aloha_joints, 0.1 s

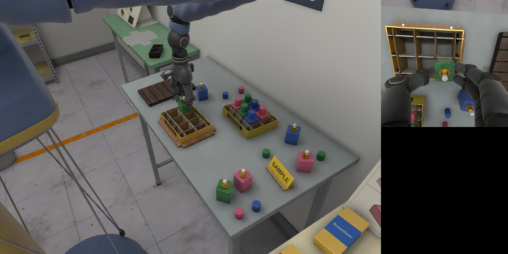R joints 84 24 -113 106 -65 -12 97, 644 -38 93, 0 3 -100, 28 96 3, 40, tips 0 -32 177, 15 30 178, -15 31 178. Torso joints 883. Base. Camera 39 -762 748, 50 58 -65, 71 -70 -8
[1.474, 0.425, -1.974, 1.859, -1.136, -0.204, 1.692, 0.26, 0.000, -0.032, 0.177, 0.015, 0.030, 0.178, -0.015, 0.031, 0.178, 0.883, 0.000, 0.000, 0.000]

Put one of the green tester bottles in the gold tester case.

[1.467, 0.426, -1.976, 1.856, -1.131, -0.212, 1.688, 0.17, 0.000, -0.017, 0.172, 0.015, 0.018, 0.175, -0.015, 0.020, 0.175, 0.883, 0.000, 0.000, 0.000]
